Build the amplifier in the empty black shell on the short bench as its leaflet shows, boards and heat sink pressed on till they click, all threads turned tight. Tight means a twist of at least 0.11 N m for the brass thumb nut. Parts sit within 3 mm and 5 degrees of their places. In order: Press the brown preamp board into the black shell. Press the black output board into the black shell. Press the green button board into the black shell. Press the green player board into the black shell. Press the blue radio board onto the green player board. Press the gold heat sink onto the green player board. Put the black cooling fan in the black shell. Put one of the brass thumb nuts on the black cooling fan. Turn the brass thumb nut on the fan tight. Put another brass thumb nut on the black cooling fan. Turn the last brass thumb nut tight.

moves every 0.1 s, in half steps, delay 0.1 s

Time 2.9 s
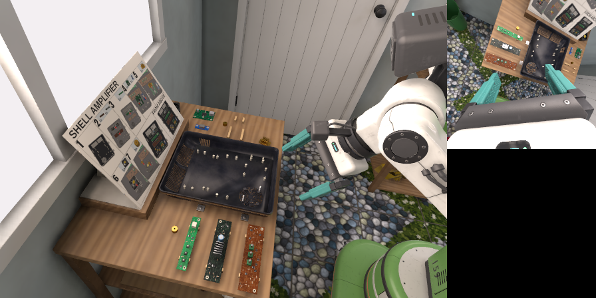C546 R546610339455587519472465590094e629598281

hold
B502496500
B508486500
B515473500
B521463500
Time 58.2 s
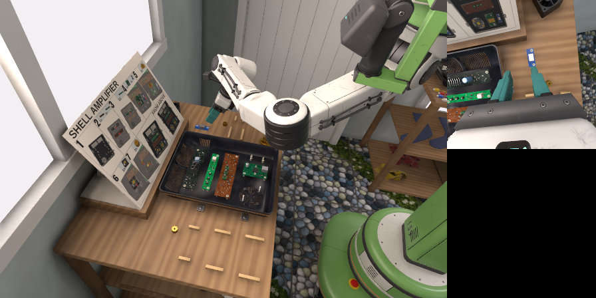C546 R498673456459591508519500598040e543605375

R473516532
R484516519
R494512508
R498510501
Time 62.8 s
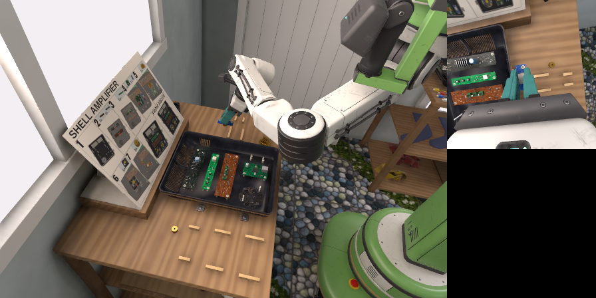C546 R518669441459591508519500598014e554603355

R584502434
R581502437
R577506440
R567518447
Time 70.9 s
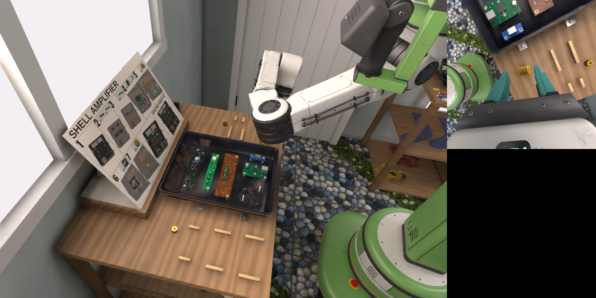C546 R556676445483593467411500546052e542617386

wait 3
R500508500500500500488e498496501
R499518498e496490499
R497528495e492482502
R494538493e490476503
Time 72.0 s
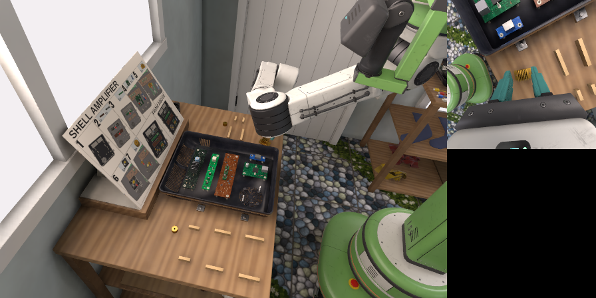C546 R555688443482593466411500546040e539611388

R502516499e497496505
R500510500
hold
hold
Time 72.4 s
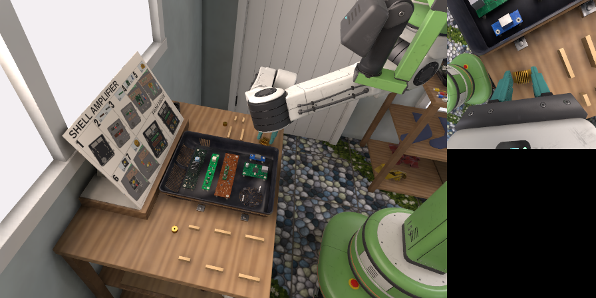C546 R555691444483593467411500546040e539611389

R500500500500500500472
hold
hold
hold
hold
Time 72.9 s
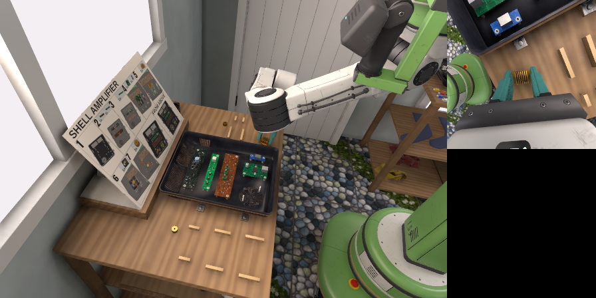C546 R555691444483593467411500546028e539611389

hold
hold
hold
Re506512492
Re518536481
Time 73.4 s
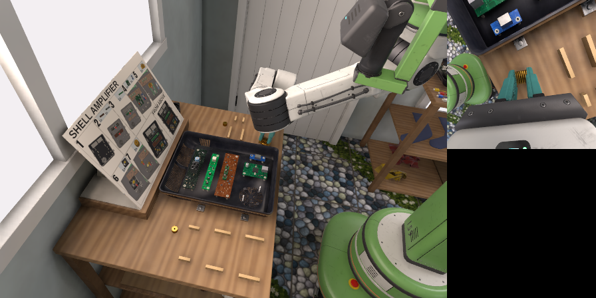C546 R555691444483593467411500546023e539611389

Re526552474
Re529556476
Re532556479
Re523540486
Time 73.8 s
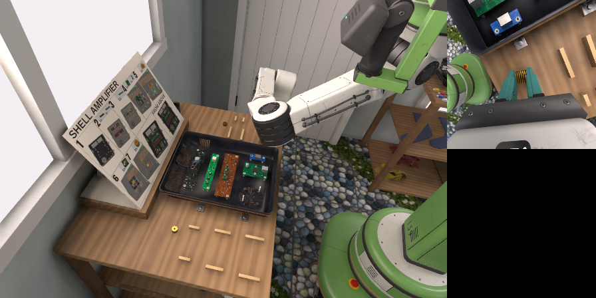C546 R555691444483593467411500546023e545623384

hold
hold
hold
R500490500
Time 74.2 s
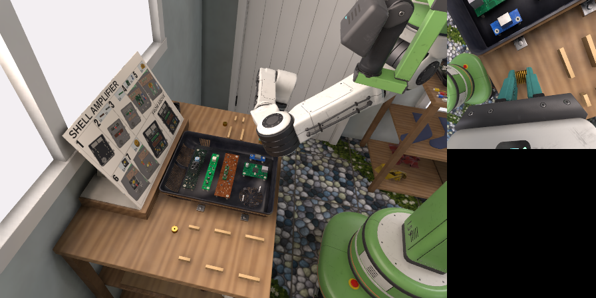C546 R555691444483593467411500546023e547625383

R500478500e488478501
R500462500500502500500e484468502
R499446498500506500500
R499432496500516500500
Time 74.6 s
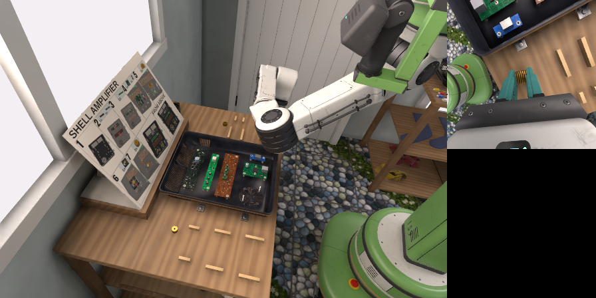C546 R555685444482593467412500547023e544619383

R496426493500526500500
R491432482500536500500
R487446466498544501500
R480464447498550501500
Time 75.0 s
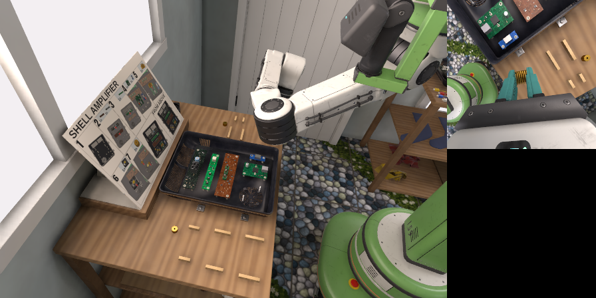C546 R553671441475593472424499565023e542607377

R476480434500552500500
R474492424500554500500e568462374
R475498420499554498500e603498357
R474500418500554500500e630510358
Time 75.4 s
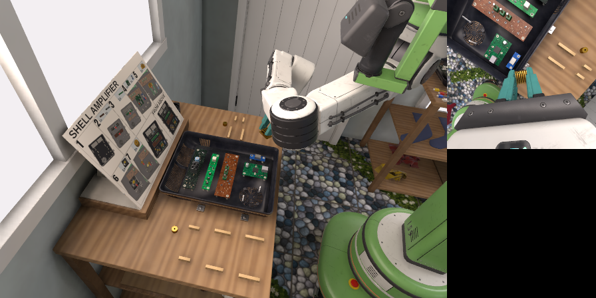C546 R548667426466593483455500589023e556599352

R474500418501554502500e644500373
R477510428500554500500e631482401
R480522439500552500500e606464431
R484534457500546500500e579478454
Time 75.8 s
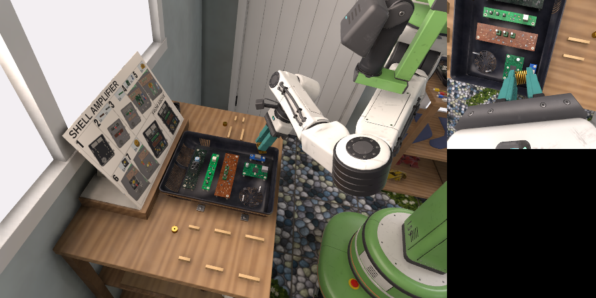C546 R543669410462593497492500600023e582595331

R492542471500540500500e557496473
R496544486500528500500e528506488
R499540496501518502500
R500528500
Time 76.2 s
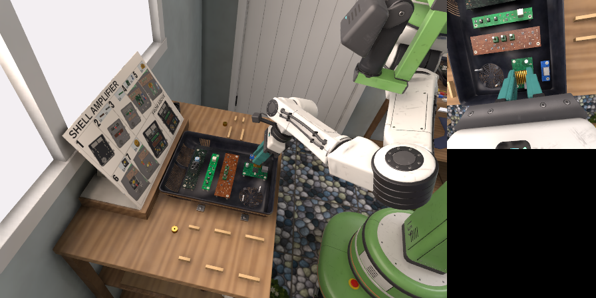C546 R541678405463593507517500599023e590596327

R500516500500502500500
hold
R501502502
hold
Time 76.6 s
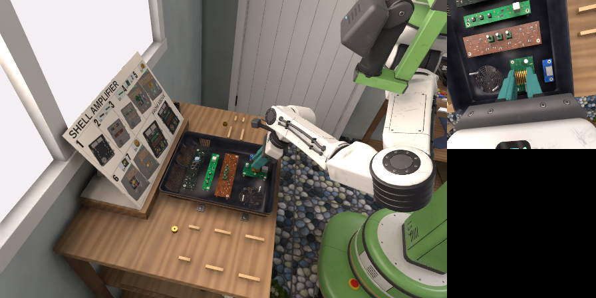C546 R541681405463592508519500598023e590597328

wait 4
R500502500500502500500
R500506500
R500508500
R501510502
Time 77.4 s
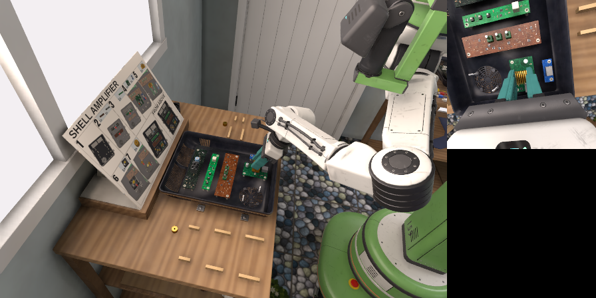C546 R541682405463592508520500598023e589598328

R500510500
R500510500
R502510499
R500510500
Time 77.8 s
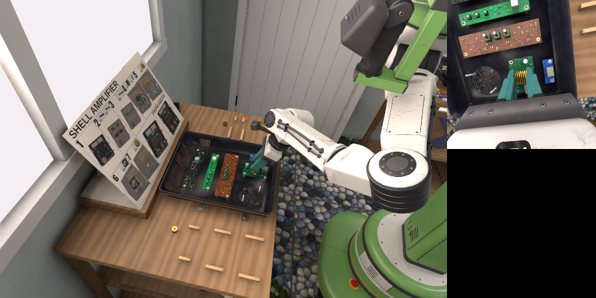C546 R541684405463592508520500598023e589599328

R500510500
R500508500
R500512500
R500514500500500500500
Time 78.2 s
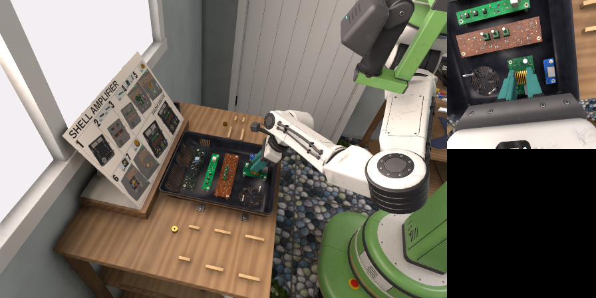C546 R541685405462592508520500598023e589600328

R500516500
R500518500
R500500500
hold
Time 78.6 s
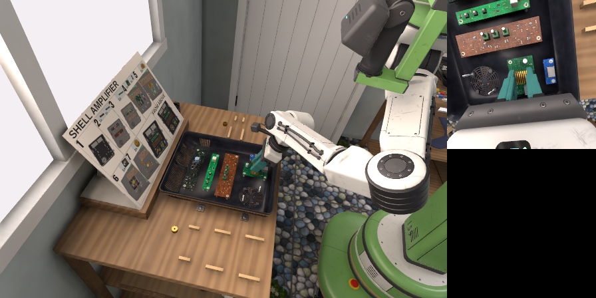C546 R541686405462592508520500598023e589600328

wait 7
R500498500
hold
hold
hold
hold
R500498500501500502510
R500498500501500502507
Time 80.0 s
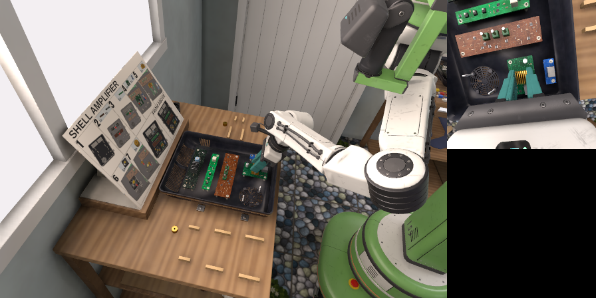C546 R541686405462592508520500598023e589600328

hold
hold
hold
R500498500500500500500
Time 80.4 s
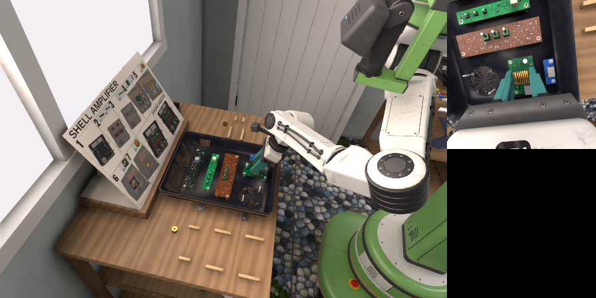C546 R541685405462592508520500598030e589600328

hold
R500500500
hold
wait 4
R500490500
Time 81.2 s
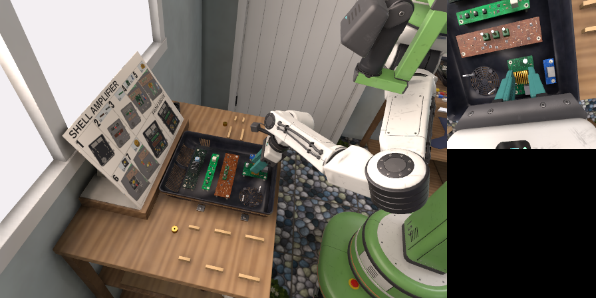C546 R541685405462592508520500598030e589600328

R500480500
R500464500
R500450500
R499434502e498456499
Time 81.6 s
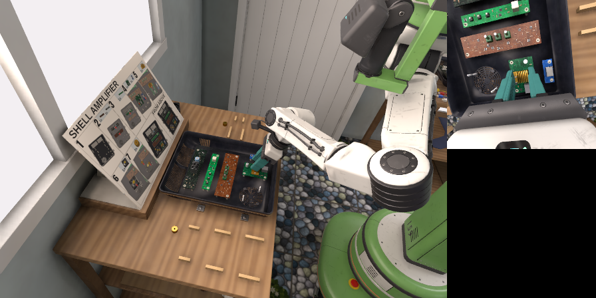C546 R541680405462592508520500598030e589594328

R494428510500498500540e503476495
R483432523500496500540e489504505
R472446536500494500540e465522517
R460464554501494502540e439542537
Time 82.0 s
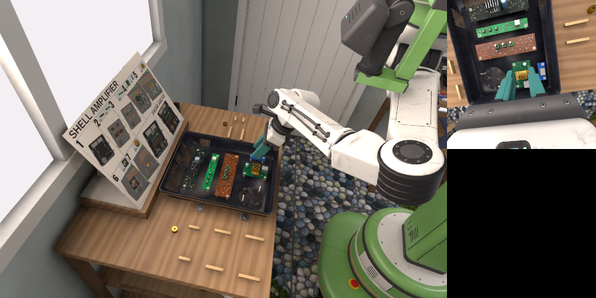C546 R539666409462592507518500598031e586593329

R450480569501492502540e418548551
R440492578501490502536e406550568
R437496583501490502500e406542576
R438498585501490502500
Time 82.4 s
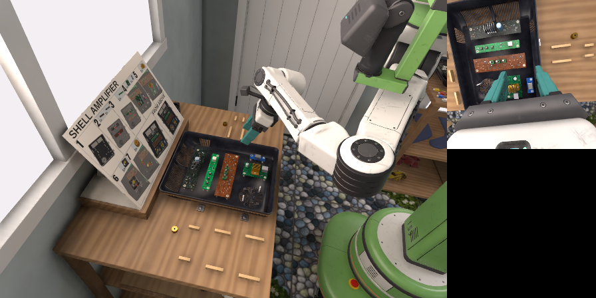C546 R527662423461592505512500599067e568602342

R438498585499490502500
R438500587499490504500
R440500586501490504500
R439498584501492502500
